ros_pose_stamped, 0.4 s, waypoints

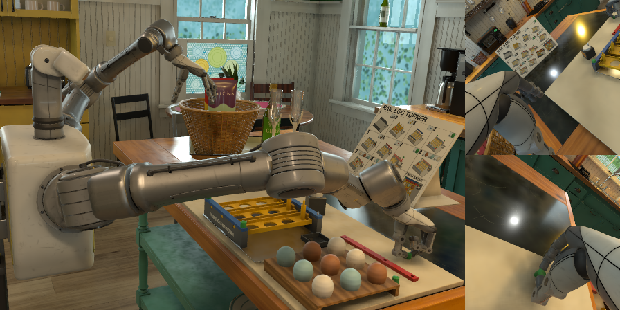R 827 -351 19, 0 0 -100, 97 -26 0, 0, tips 18 38 122, 20 62 122, 7 47 76, -11 44 68. L 543 360 296, 0 0 -100, -94 34 0, 104, tips 9 10 133, 25 -112 135, 6 -113 135, -11 -113 131. Base. Camera -71 -1136 561, 44 86 -27, 89 -44 4
right_pose: {position: {x: 0.8266, y: -0.3514, z: 0.0187}, orientation: {x: 0.793, y: 0.610, z: 0.001, w: 0.000}}
right_gripper: {position: 0.0003}
right_thumb: {thumb_x: 0.0176, thumb_y: 0.0379, thumb_z: 0.1216}
right_index: {index_x: 0.0197, index_y: 0.0620, index_z: 0.1224}
right_middle: {middle_x: 0.0071, middle_y: 0.0469, middle_z: 0.0761}
right_ring: {ring_x: -0.0106, ring_y: 0.0437, ring_z: 0.0683}
left_pose: {position: {x: 0.5430, y: 0.3599, z: 0.2957}, orientation: {x: 0.576, y: -0.818, z: 0.001, w: 0.001}}
left_gripper: {position: 0.1037}
left_thumb: {thumb_x: 0.0088, thumb_y: 0.0100, thumb_z: 0.1331}
left_index: {index_x: 0.0249, index_y: -0.1124, index_z: 0.1349}
left_middle: {middle_x: 0.0065, middle_y: -0.1126, middle_z: 0.1353}
left_ring: {ring_x: -0.0113, ring_y: -0.1132, ring_z: 0.1313}
base: {forward: 0.0000, left: 0.0000, turn_left: 0.000}

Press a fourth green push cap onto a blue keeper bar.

right_pose: {position: {x: 0.8143, y: -0.3323, z: 0.0572}, orientation: {x: 0.785, y: 0.620, z: 0.001, w: 0.000}}
right_gripper: {position: 0.0000}
right_thumb: {thumb_x: 0.0206, thumb_y: 0.0659, thumb_z: 0.1086}
right_index: {index_x: 0.0240, index_y: 0.0375, index_z: 0.1059}
right_middle: {middle_x: 0.0071, middle_y: 0.0470, middle_z: 0.0713}
right_ring: {ring_x: -0.0106, ring_y: 0.0448, ring_z: 0.0632}
left_pose: {position: {x: 0.5429, y: 0.3600, z: 0.2957}, orientation: {x: 0.576, y: -0.818, z: 0.001, w: 0.001}}
